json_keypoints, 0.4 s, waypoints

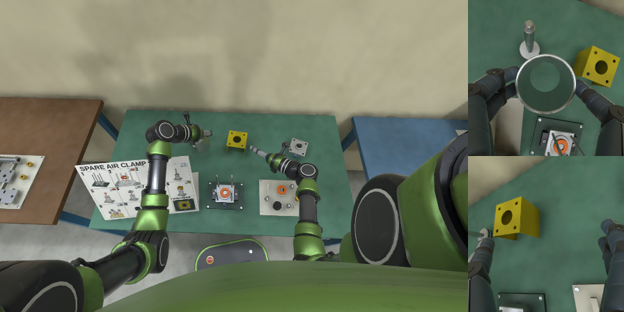R 507 -236 147, 73 11 -68, -25 -88 -41, 126, tips 0 -75 146, 12 74 147, -12 74 147. L 597 48 224, 43 -13 -89, -8 -99 11, 62, tips 0 40 145, 12 -39 147, -12 -39 147. Base. Camera 95 -12 1001, 44 -8 -89, -19 -98 0
{"right": {"points": [420.2, -248.7, 228.5, 525.8, -171.5, 177.2, 489.0, -299.6, 117.1], "thumb": [0.0, -74.9, 145.6], "index": [11.5, 73.6, 146.7], "middle": [-11.5, 73.6, 146.7]}, "left": {"points": [544.9, 64.0, 330.6, 593.7, 7.3, 228.1, 600.1, 88.7, 219.1], "thumb": [0.0, 40.2, 145.4], "index": [11.5, -38.6, 146.6], "middle": [-11.5, -39.4, 146.8]}, "base": [0.0, 0.0, 0.000]}

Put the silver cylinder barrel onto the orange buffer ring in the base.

{"right": {"points": [420.0, -248.6, 228.6, 525.6, -171.5, 177.2, 488.9, -299.5, 117.2]}, "left": {"points": [506.0, 51.3, 385.4, 552.3, 0.3, 281.6, 559.4, 66.7, 273.9], "thumb": [0.0, 23.0, 142.6], "index": [11.5, -23.9, 144.7], "middle": [-11.5, -24.6, 144.9]}, "base": [-0.1, -0.1, 0.001]}
